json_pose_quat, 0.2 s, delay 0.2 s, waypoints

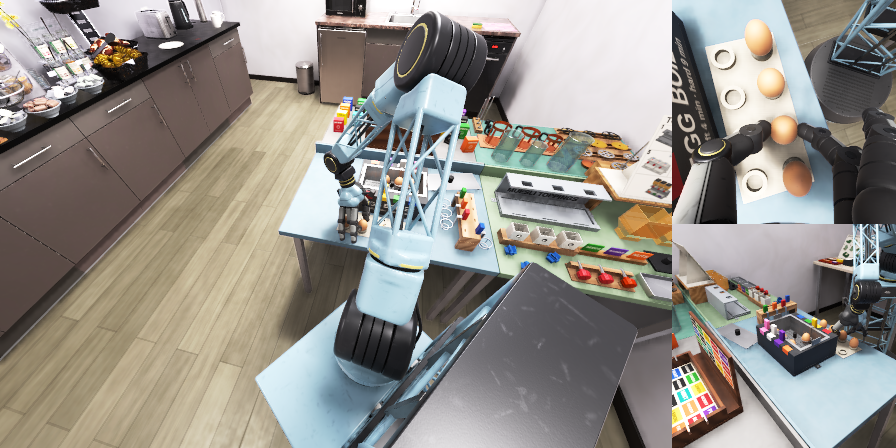R 421 -346 817, -43 -9 -90, -25 97 3, 32, tips 0 -28 176, 30 108 170, 0 27 178, -30 104 172. Camera -1 153 1582, 48 -41 -77, -65 -76 0
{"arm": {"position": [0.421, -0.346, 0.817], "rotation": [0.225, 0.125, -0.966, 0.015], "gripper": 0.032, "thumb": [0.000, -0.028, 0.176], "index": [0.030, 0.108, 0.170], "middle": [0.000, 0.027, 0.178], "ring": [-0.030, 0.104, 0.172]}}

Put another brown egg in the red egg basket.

{"arm": {"position": [0.399, -0.375, 0.881], "rotation": [0.223, 0.125, -0.967, 0.015], "gripper": 0.018, "thumb": [0.000, -0.020, 0.174], "index": [0.030, 0.097, 0.175], "middle": [0.000, 0.015, 0.174], "ring": [-0.030, 0.098, 0.175]}}
